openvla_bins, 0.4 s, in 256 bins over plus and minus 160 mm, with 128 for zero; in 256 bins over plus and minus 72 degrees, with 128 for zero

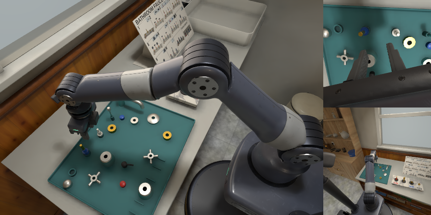R -259 82 699, -13 58 81, 11 -80 59, 37. Base. Camera 749, -2 -59 -81

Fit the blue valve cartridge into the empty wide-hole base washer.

102 158 135 128 128 127 87 128 128 128
